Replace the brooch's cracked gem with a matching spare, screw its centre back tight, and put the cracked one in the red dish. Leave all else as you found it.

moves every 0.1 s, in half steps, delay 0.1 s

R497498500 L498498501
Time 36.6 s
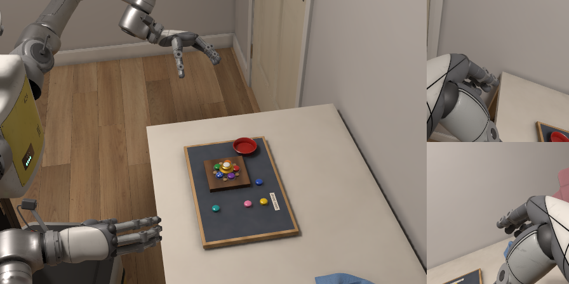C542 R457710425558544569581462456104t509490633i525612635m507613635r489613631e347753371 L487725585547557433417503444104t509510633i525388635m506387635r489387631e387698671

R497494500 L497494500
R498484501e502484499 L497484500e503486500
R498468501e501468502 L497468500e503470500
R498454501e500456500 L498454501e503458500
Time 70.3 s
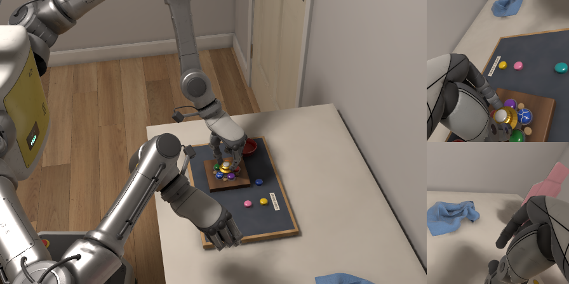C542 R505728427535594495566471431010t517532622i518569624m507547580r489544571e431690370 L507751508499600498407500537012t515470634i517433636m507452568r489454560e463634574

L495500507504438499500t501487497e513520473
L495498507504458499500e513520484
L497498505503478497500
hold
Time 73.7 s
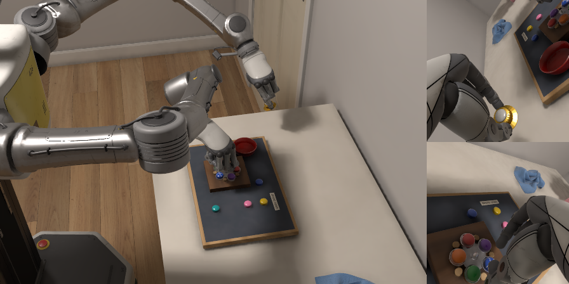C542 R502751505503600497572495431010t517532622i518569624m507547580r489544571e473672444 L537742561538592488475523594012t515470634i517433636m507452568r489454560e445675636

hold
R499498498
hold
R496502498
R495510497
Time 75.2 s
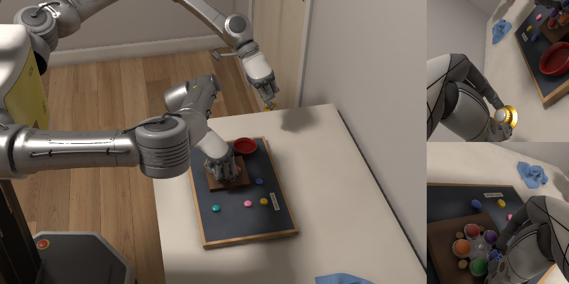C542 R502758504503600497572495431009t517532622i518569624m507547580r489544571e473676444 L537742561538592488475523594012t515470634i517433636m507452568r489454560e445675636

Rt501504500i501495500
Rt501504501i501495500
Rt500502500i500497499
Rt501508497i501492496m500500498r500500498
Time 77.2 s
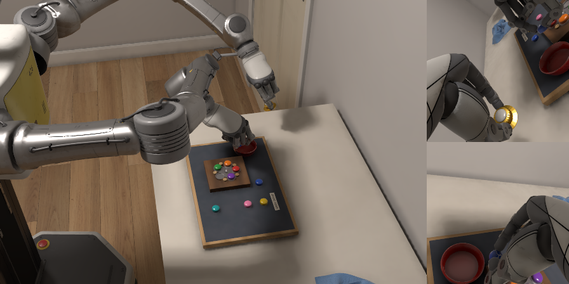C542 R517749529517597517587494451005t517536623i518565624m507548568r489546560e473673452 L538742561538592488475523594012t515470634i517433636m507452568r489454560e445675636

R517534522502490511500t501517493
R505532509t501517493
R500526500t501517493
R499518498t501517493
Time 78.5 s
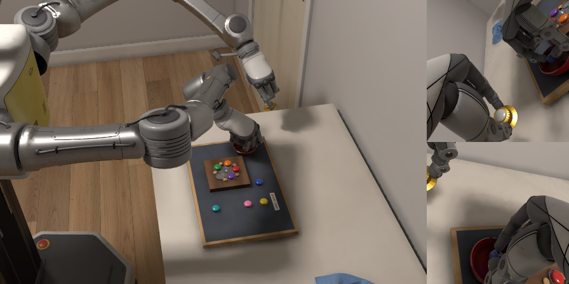C542 R520758533509598519590500457005t517535623i518565624m507548568r489546560e473679455 L538742561538592488475523594011t515470634i516432636m507452568r489454560e445675636

Rt500499500i500503500m500500501r500499501
Rt499496500i499505500m500499506r500498505
Rt500497499m500498508r500499506
Ri500502499m500499508r500499506
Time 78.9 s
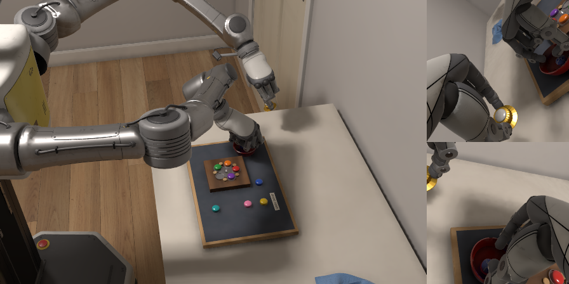C542 R520758533509598519590500457009t517533623i518569624m507547572r489545563e473679455 L538742561538592488475523594011t515470634i516432636m507452568r489454560e445675636

Rm500500506r500499506
Rm500500502
R499494498m500500502r500499503
R499488498
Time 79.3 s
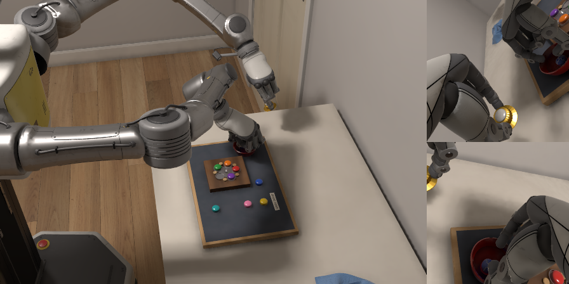C542 R520758533509598519590500457010t517532622i518570623m507546578r489544570e473679455 L538742561538592488475523594011t515470634i516432636m507452568r489454560e445675636

R498474491500504494500m500501502r500500501
R499460480502512487500
R504454465506524479500
R507456449508536472500
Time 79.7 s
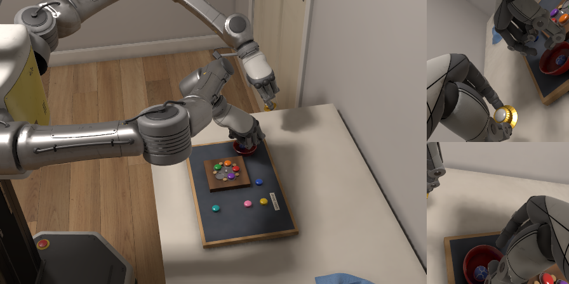C542 R521751530519596519586494449011t517532622i518570623m507547580r489543571e473675453 L537742561538592488475523594011t515470634i516432636m507452568r489454560e445675636

R510464436509546477500
R517476425509554489500e501508483
R520492422505554506500
R522508425497552524500
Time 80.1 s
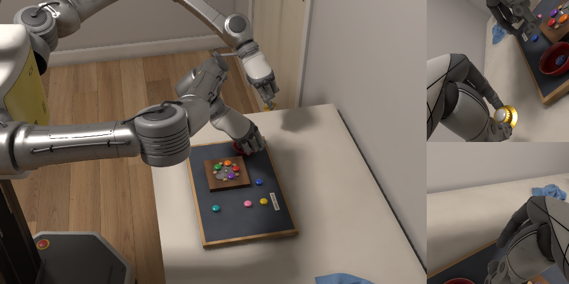C542 R524745517534593516565490425011t517532622i518570623m507547580r489543571e473673449 L537742561538592488475523594011t515470634i516432636m507452568r489454560e445675636

R522516436489546536500
R519520449484538543500
R514518461485528537500
R509512474488520526500
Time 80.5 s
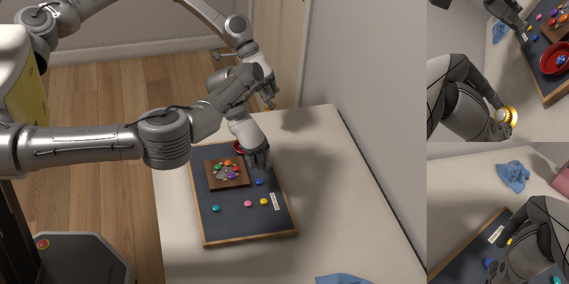C542 R528750503508600500538497408011t517532622i518570623m507547580r489543571e473678454 L538742561538592488475523594011t515470634i516432636m507452568r489454560e445675636

R504506483492512515500
hold
hold
hold
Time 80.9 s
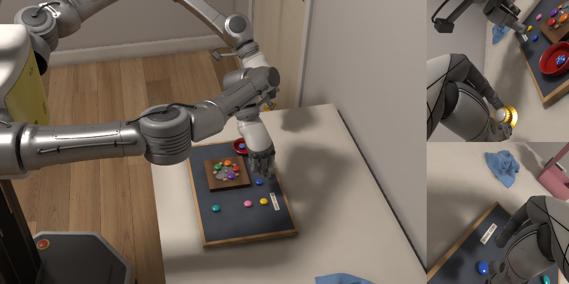C542 R529751501501600496534496406011t517532622i518570623m507547580r489543571e473680458 L538742561538592488475523594011t515470634i516432636m507452568r489454560e445675636

hold
R496512498
R493528498
R493542498
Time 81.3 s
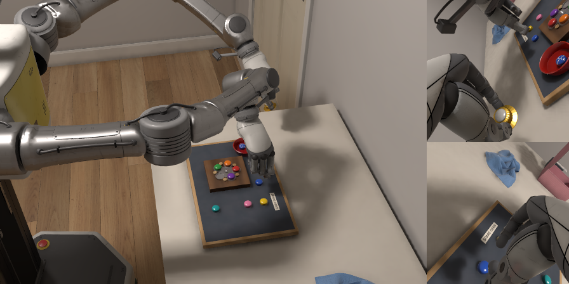C542 R529753501501600496534496406011t517532622i518570623m507547580r489543571e473680458 L537742561538592488475523594011t515470634i516432636m507452568r489454560e445675636

R493546498
R496536498
R497522497
hold
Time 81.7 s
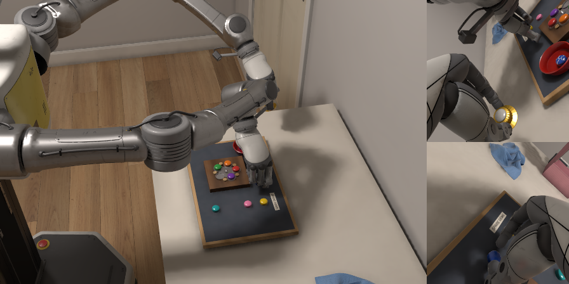C542 R528761501501600496534496406011t517532622i518570623m507547580r489543571e473686459 L538742561538592488475523594011t515470634i516432636m507452568r489454560e445675636

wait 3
Rt500501500i500499500
Rt500504500i500495500
hold
Rt501504500i501495500
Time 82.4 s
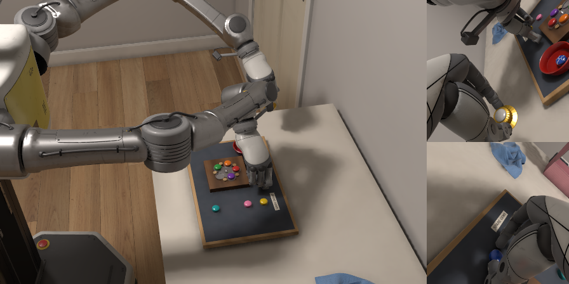C542 R528762501501600496534496406007t517534622i518567624m507547580r489543571e473686459 L538742561538592488475523594011t515470634i516432636m507452568r489454560e445675636

Rt501504500i501495500
Rt500499500i500499500
Rt500505498i500495497m500500499r500500499
Rt501511496i502489494m500500496r500500497
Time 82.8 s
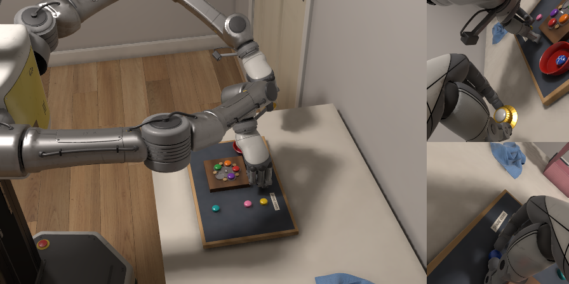C542 R528762501501600496534496406004t517535622i519565624m507547580r489543571e473686459 L537742561538592488475523594011t515470634i516432636m507452568r489454560e445675636

Rt502516494i503486493
R496496498t501514495i502488494m500500497r500500497
R496490498t501509497i501493497m500500497r500500497
R499476498t500507498i500495498m500500497r500500497
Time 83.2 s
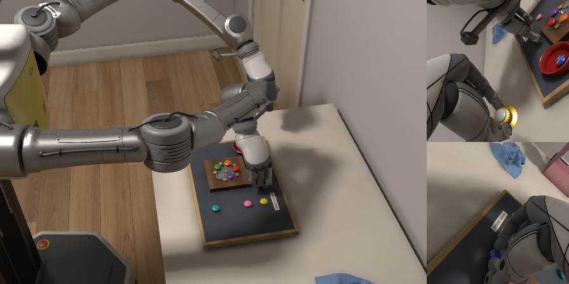C542 R528762501501600496534496406004t517536622i519564623m507547576r489543568e473686459 L537742561538592488475523594011t515470634i516432636m507452568r489454560e445675636

R499464498t501506498m500500497r500501497
R490452498500498500500i501494497m500500497r500501497
R477446498502492499500t501507498i501493497m500500497r500501497
R454452502503478500500e500452463
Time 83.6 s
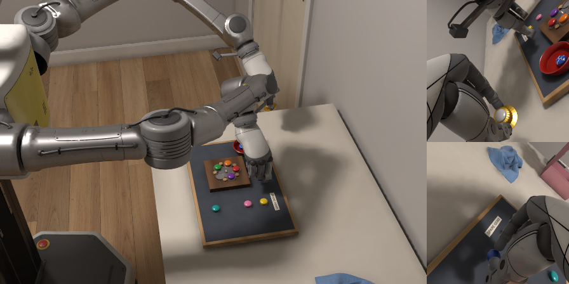C542 R527755501501600496534496406003t517536622i519564624m507547572r489544564e473682457 L538742561538592488475523594011t515470634i516432636m507452568r489454560e445675636

R430468505505464503500t501509497i501492496m500500497r500501498e499454450
R413486506503456503500t501510496i502490495m500501497r500501498
R406500507500454500500t501512496i502488495r500501498
R419516507496462498500t501513495i502487494r500501499
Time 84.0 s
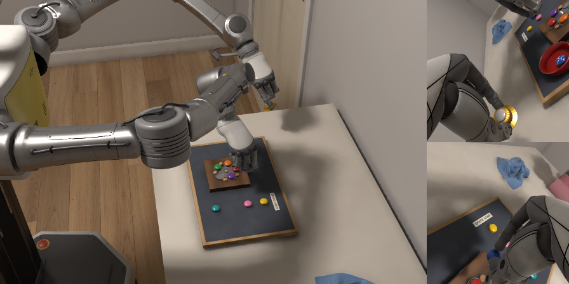C542 R512748503502600499558498419004t517536622i519564624m507548568r489546561e472671445 L537742561538592488475523594011t515470634i516432636m507452568r489454560e445675636

R439530505496470498500t502515494i503486493
R466532503497484500500t502516494i503485492
R484524500498494501500t501514495i502487493 L499498498
R494514500t501512495i502488494
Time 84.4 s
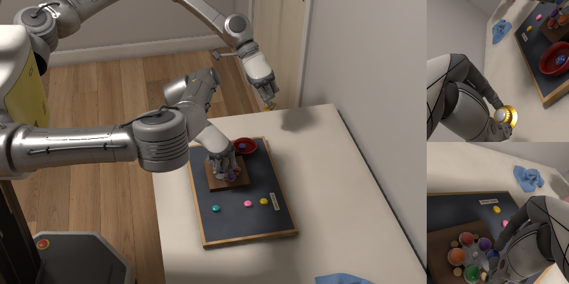C542 R502754504504600497572495431004t517537622i519564624m507548568r489546560e473673444 L537742561538592488475523594011t515470634i516432636m507452568r489454560e445675636

R497504500501500502500t501507497i502493497
R499498498t501507497i501493497
Rt501507498
Rt501507498
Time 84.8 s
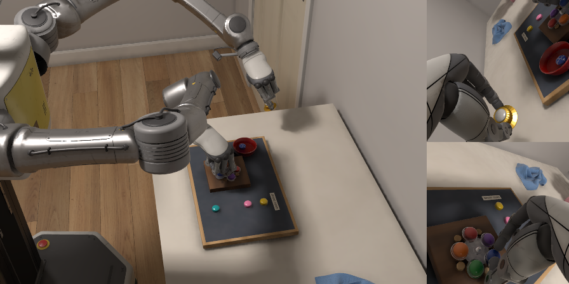C542 R501755504504600497572495431004t517537622i519564624m507548568r489546560e473673444 L538742561538592488475523594011t515470634i516432636m507452568r489454560e445675636

R497504497
R496508495
R496510495
R497510497
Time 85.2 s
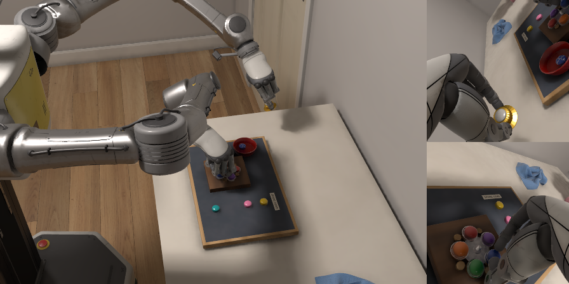C542 R501757504503600497572496431004t517537622i519564624m507548568r489546560e473674444 L538742561538592488475523594011t515470634i516432636m507452568r489454560e445675636

hold
Rt501508497
Rt501510496i502491496
Rt501511496i502489495
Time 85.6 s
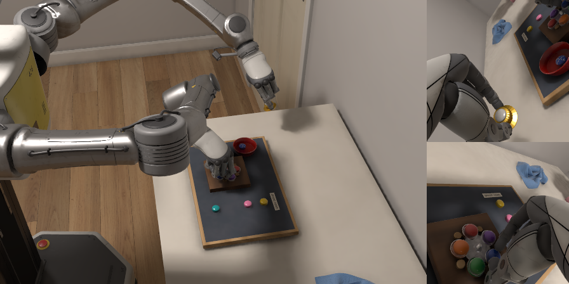C542 R501757504504600497572495431004t517536622i519564624m507548568r489546560e473674444 L537742561538592488475523594011t515470634i516432636m507452568r489454560e445675636

R499498498t501513495i502488494
Rt501513495
Rt501513495
Rt501513495
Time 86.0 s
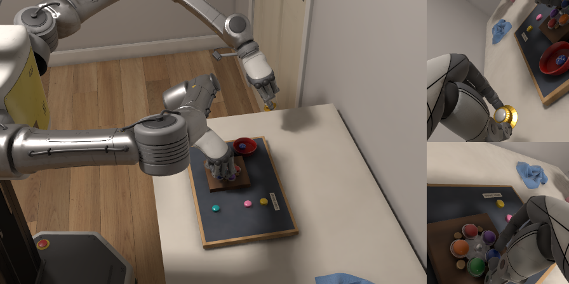C542 R501757504504600497572496431004t517536622i519564624m507548568r489546560e473674444 L538742561538592488475523594011t515470634i516432636m507452568r489454560e445675636

Rt501511496i502490495
Rt501505498i501496498
Rt500499500i500501500
hold
Rt500498500
